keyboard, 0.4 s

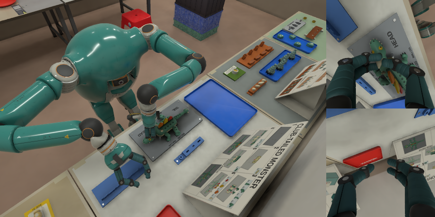R -58 645 196, 64 64 -42, 72 -31 62, 29, tips 0 -23 146, 12 23 146, -12 22 146. L -38 706 414, 1 100 -3, -12 4 99, 0, tips 0 10 129, 12 -6 130, -12 -8 131. Base. Camera 777, 2 79 61, 100 -3 0

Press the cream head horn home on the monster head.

L> a1 f4 s1 i1 l1
